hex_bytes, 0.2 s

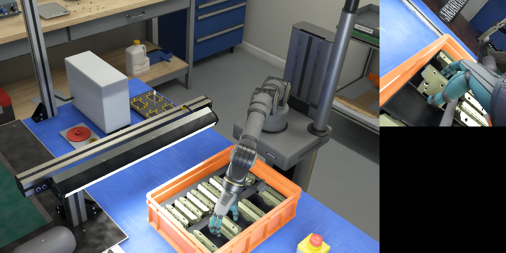R 137 966 826, 17 98 0, -74 13 -66, 62, tips 13 2 105, 17 77 106, 3 77 105. Base. Camera 1051, 2 59 80, 100 -3 0

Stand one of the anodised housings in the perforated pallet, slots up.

7F78008018338247F23C3800800800800800800800800800800800800
